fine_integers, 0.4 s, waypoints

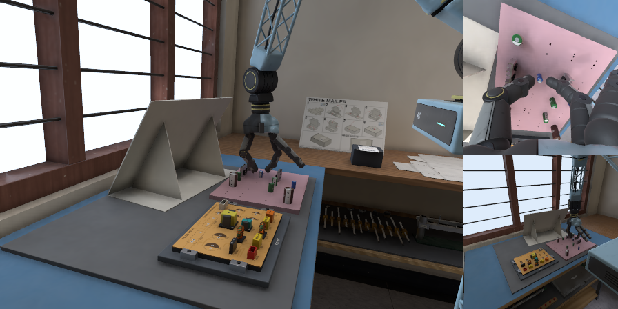R 584 -141 60, -9 -3 -100, -95 -30 9, 21, tips 0 -24 176, 30 125 157, 0 21 178, -30 125 157. Base. Camera 346 827 330, 33 -92 -23, -94 -35 6
58421,-14088,5994,24739,-18108,-791,2099,0,-2350,17591,3034,12499,15677,0,2079,17809,-3034,12487,15677,0,0,0

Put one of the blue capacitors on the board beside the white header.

58496,-14125,5182,24747,-18110,-772,1189,0,-1850,17591,3034,12495,15693,0,1579,17809,-3034,12527,15701,7,1,4
